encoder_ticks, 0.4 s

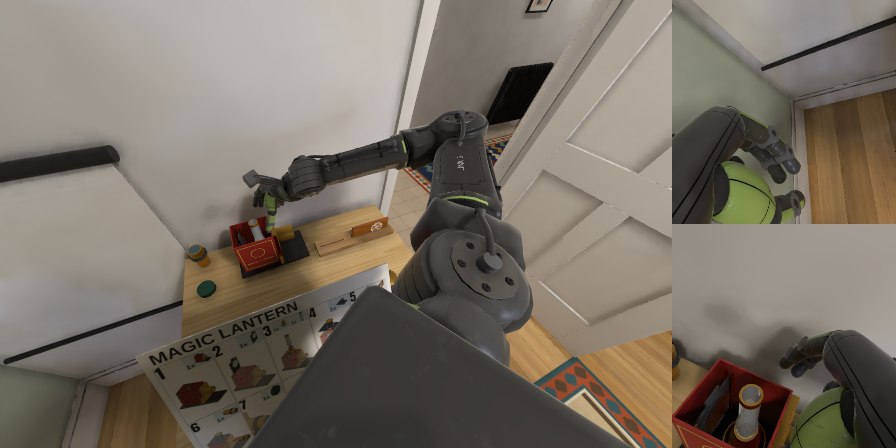R joints 99 76 -111 123 42 -49 101, 501 -296 978, 23 37 -90, 90 -42 6, 82, tips 15 -1 125, 24 96 126, 6 96 125, -10 41 63, -21 39 58. L joints 63 86 -64 105 82 -63 15, 444 428 984, -17 1 -98, -98 9 17, 13, tips 15 -33 124, 24 -61 125, 6 -60 125, -10 -40 66, -22 -39 60. Torso joints 446. Base. Head -52 47. Camera 85 -76 1414, 41 -53 -74, -79 -61 0
3171,2913,780,3449,2521,1487,3192,82,15,-1,125,24,96,126,6,96,125,-10,41,63,-21,39,58,2767,3029,1324,3242,2985,1333,2214,13,15,-33,124,24,-61,125,6,-60,125,-10,-40,66,-22,-39,60,446,0,0,2048,1451,2583

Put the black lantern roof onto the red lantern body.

3208,3152,802,3519,2793,1570,2725,84,15,-2,125,24,97,125,7,97,125,-10,40,66,-21,39,60,2767,3027,1324,3240,2985,1332,2213,13,15,-33,124,24,-61,125,6,-60,125,-10,-40,66,-21,-39,60,446,0,0,2048,1452,2583
